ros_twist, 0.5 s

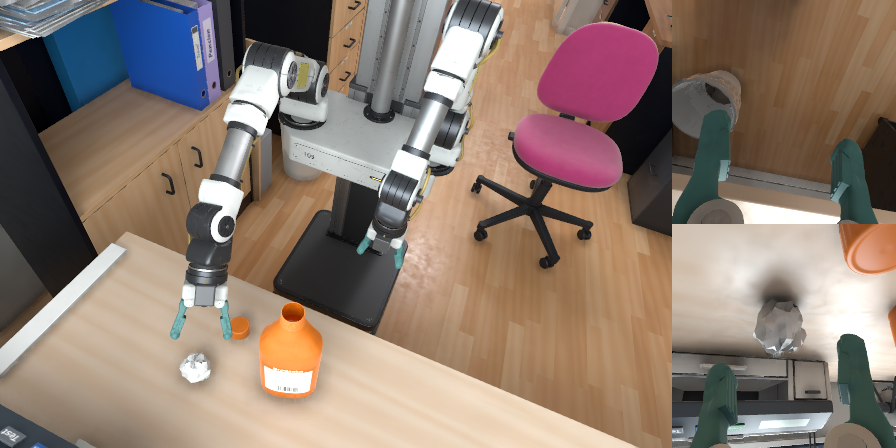R 692 -74 815, 61 21 -76, -49 86 -16, 72. L 371 157 801, 0 0 -100, 0 100 0, 72. Camera 964 212 1512, -65 -18 -73, -38 92 11

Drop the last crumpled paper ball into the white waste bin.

right_twist: {linear: {x: 0.014, y: 0.000, z: -0.003}, angular: {x: -0.01, y: 0.00, z: 0.03}}
right_gripper: {position: 0.072}
left_twist: {linear: {x: 0.000, y: 0.000, z: 0.000}, angular: {x: 0.00, y: 0.00, z: 0.00}}
left_gripper: {position: 0.072}
